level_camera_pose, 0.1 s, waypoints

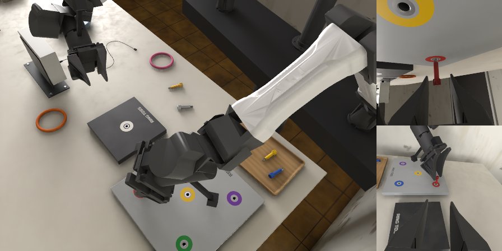R -185 438 441, 42 36 -83, -87 -10 -48, 36. L -75 552 236, -79 60 12, -14 1 -99, 36. Camera 1406, 3 81 59, 100 -4 0
R454609360542536417413490452036 L481638309421560512486501401036

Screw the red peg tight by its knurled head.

R454609360543537418413491451036 L481637308419558493509502400035
